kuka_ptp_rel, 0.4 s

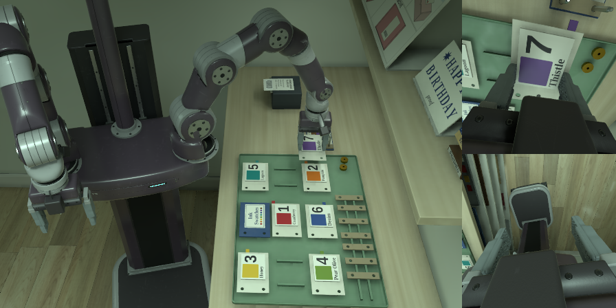R joints -14 -1 2 124 0 55 13, 326 -123 309, 0 0 -100, 0 -100 0, 94. L joints 101 27 29 95 1 30 64, -14 566 101, 1 -1 -100, 24 97 -1, 65. Torso joints 718. Base. Camera 1040 132 1122, -72 12 -69, 18 98 -3

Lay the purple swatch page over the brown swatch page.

R: PTP_REL {A1 0.07, A2 0.03, A3 0.01, A4 -0.01, A5 0.02, A6 -0.01, A7 -0.08}
L: PTP_REL {A1 10.81, A2 12.58, A3 -6.87, A4 -16.33, A5 0.02, A6 10.57, A7 -10.86}
L: GRIP(62.2)
